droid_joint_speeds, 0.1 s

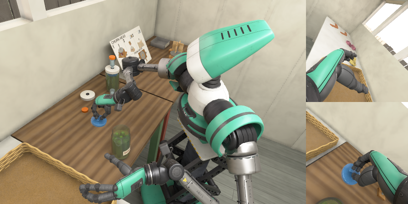R joints 78 44 -70 129 32 -115 99, 476 -147 204, 22 -6 -97, 81 -54 22, 6, tips 16 35 123, 25 55 125, 7 57 125, -10 43 56, -22 42 51. L joints 9 50 1 140 11 -52 130, 525 220 339, 75 -66 -9, -66 -75 0, 96, tips 15 11 123, 21 -105 124, 4 -105 125, -13 -106 122, -28 -104 102. Torso joints 246. Base. Camera 538 568 880, -32 -71 -63, -94 32 11

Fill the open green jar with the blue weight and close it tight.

[1.42, -0.32, -1.08, -0.01, 1.40, 0.02, 1.19, 1.00, 0.000, 0.000, 0.000, 0.000, 0.000, 0.000, 0.000, 0.000, 0.000, 0.000, 0.000, 0.000, 0.000, 0.000, 0.000, -0.07, -0.08, -0.34, 0.02, -0.16, 0.25, -0.08, 0.00, 0.000, 0.000, 0.000, 0.000, 0.000, 0.000, 0.000, 0.000, 0.000, 0.000, 0.000, 0.000, 0.000, 0.000, 0.000, -0.007, 0.000, 0.000, 0.00]
